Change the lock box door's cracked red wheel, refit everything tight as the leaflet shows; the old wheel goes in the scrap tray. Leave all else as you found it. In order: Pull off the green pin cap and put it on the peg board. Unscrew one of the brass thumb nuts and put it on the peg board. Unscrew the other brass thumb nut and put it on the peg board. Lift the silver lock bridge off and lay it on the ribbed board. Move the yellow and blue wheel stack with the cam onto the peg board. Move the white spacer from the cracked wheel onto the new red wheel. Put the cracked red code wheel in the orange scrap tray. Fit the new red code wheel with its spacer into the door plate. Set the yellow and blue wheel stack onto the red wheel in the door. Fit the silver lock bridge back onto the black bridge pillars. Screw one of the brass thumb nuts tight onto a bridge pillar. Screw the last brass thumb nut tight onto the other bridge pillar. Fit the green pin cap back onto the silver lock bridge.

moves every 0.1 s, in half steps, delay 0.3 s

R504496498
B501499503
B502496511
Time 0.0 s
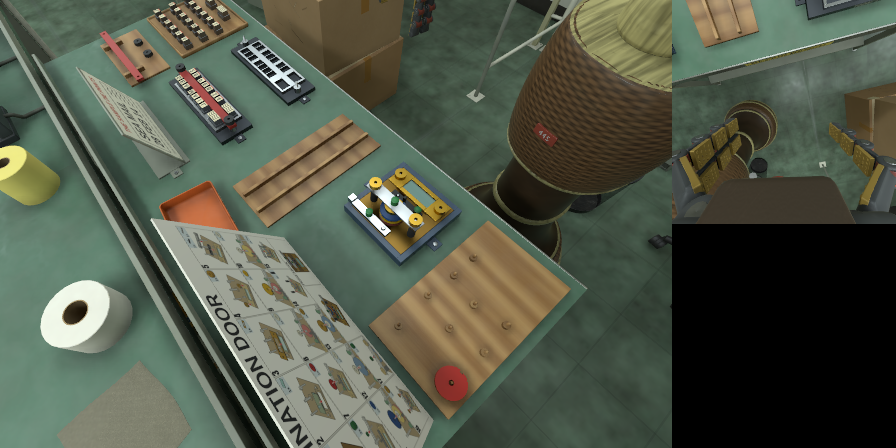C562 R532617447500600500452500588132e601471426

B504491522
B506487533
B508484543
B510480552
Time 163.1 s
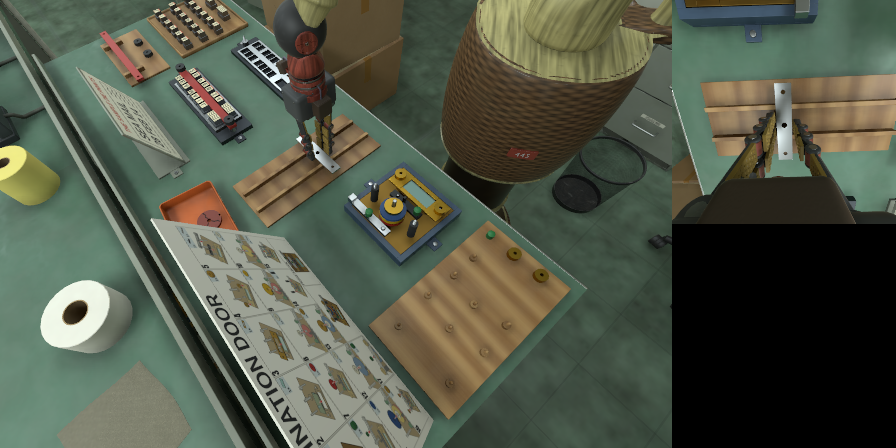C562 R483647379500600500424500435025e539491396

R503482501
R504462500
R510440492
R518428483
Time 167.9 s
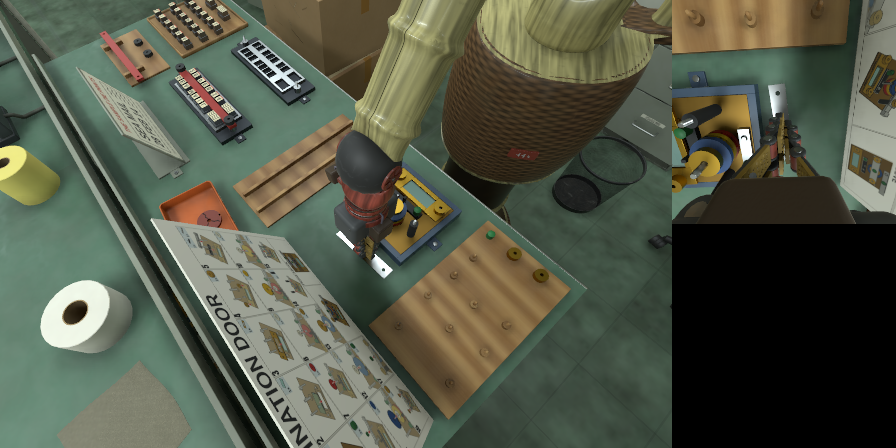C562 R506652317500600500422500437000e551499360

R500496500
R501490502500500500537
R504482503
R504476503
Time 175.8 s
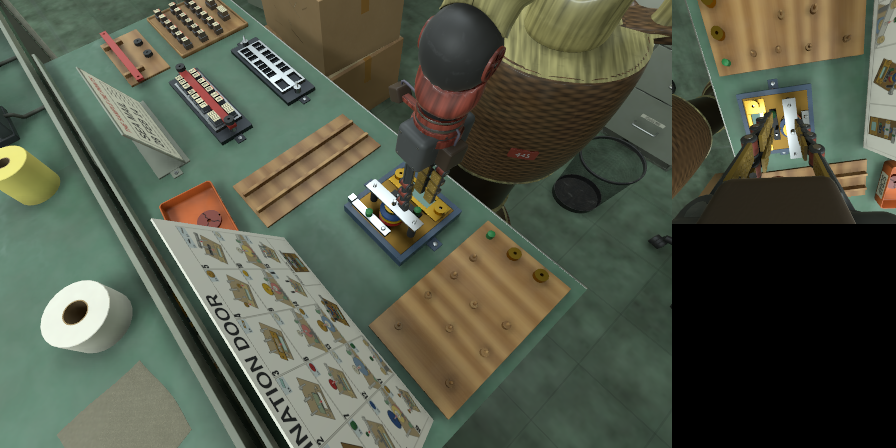C562 R532625331499600500415500447035e576473378

R594510455499530498500
R594512455499530498500
R594516455499530498500
R594520455499528498500
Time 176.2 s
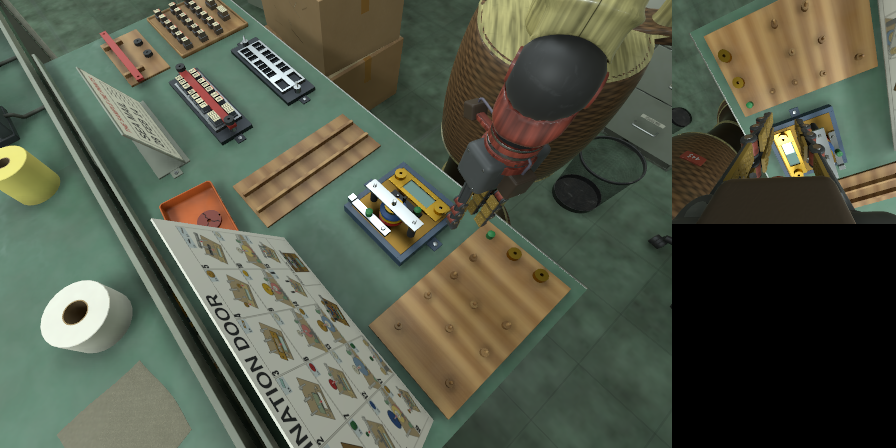C562 R555627319499600501405499470035e587473372

R591528457499528498500
R581538460497528499500
R569546467497526499500
R543546479498518496500
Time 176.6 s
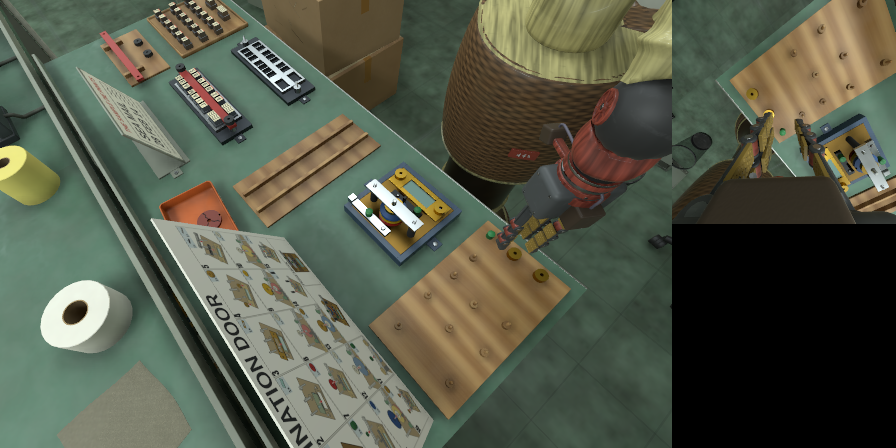C562 R576631309499600501400499491035e595476364

R519540494498510496500
R504524500
R501508502
R499500503
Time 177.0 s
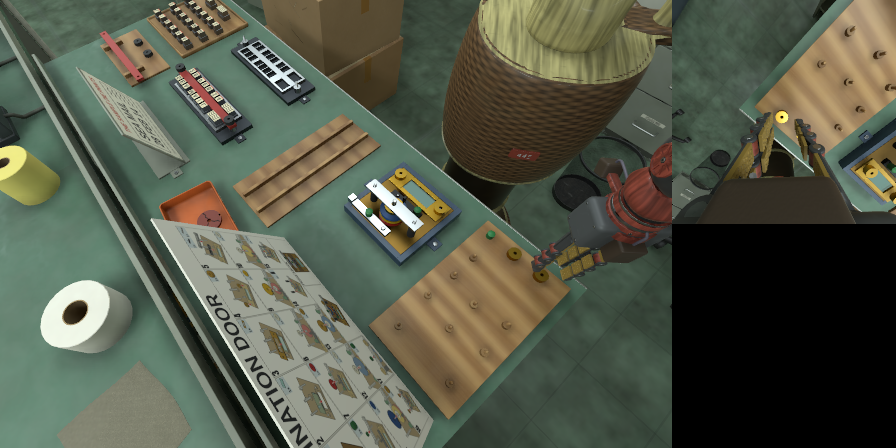C562 R588640303499600501400498507035e599481357

R499500503500500500500
hold
R498498501
hold
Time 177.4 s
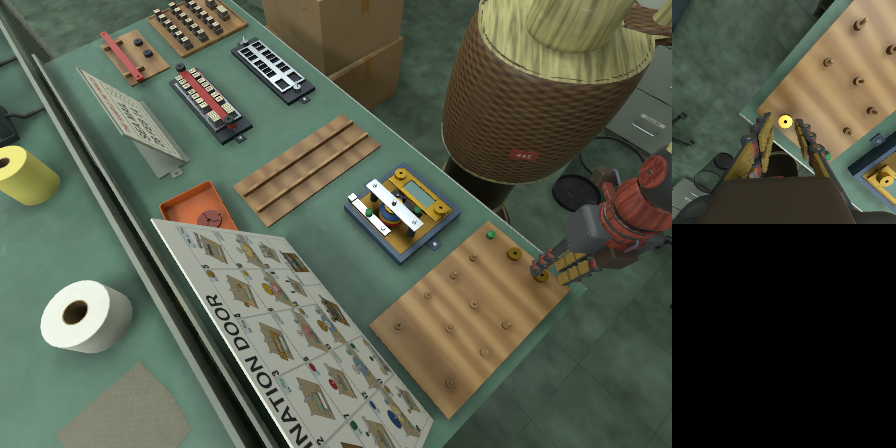C562 R589644303499600500400499509035e599484354

hold
R497496504
R496496505
hold
hold
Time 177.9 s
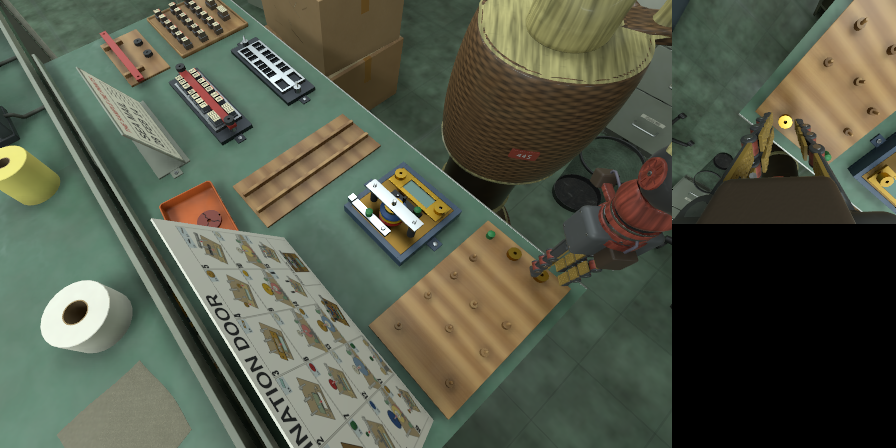C562 R589644303499600500400499509035e599484354

hold
R496506502
R496516500
R496526502
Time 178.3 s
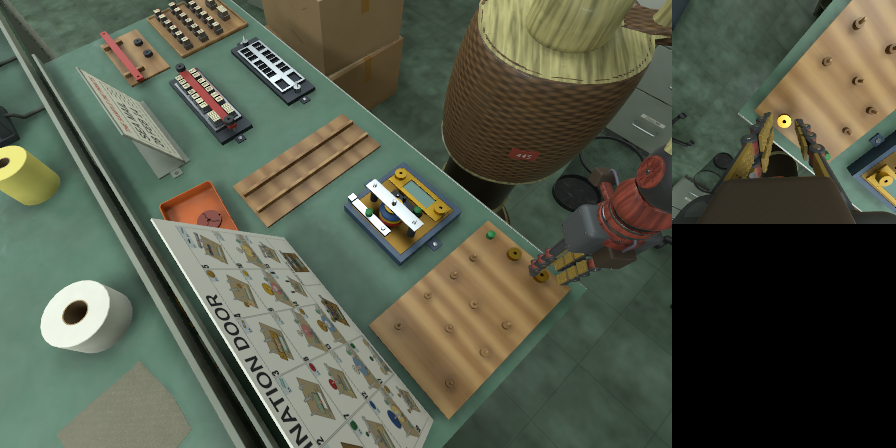C562 R588644303499600500400499509035e599483354

R499528503
R499518503
R498504501500500500465
R498502501
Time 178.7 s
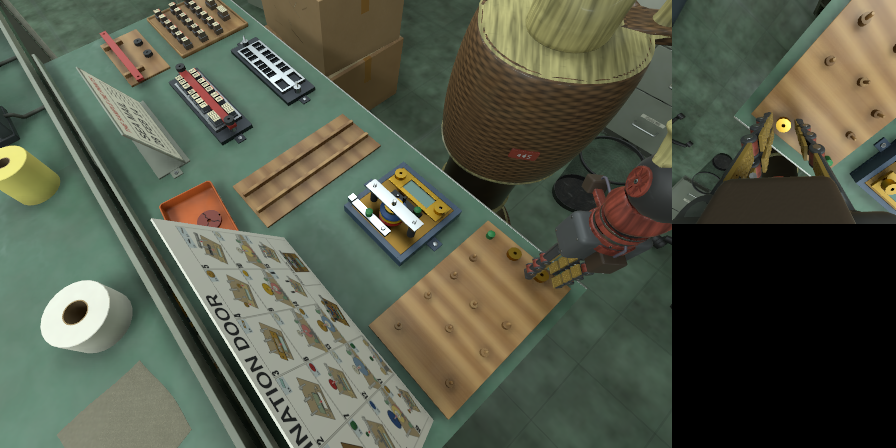C562 R588649303499600501400499509035e598487351

hold
hold
hold
R496504502
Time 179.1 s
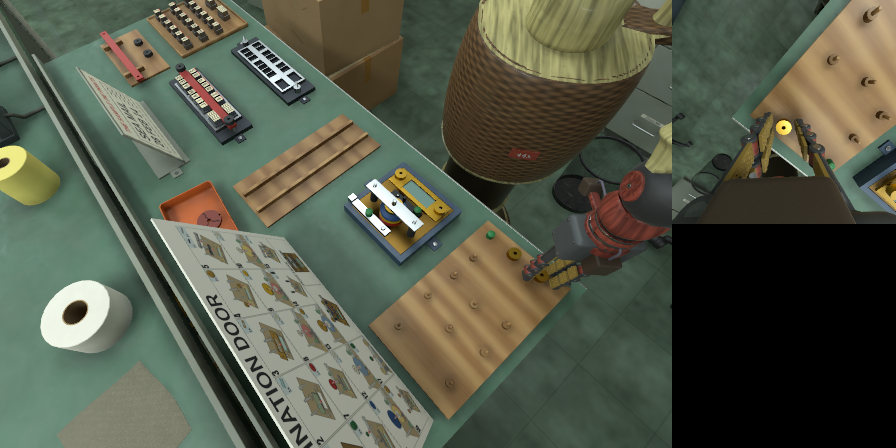C562 R588650303500600500400500509035e598488350

hold
hold
hold
R496488505
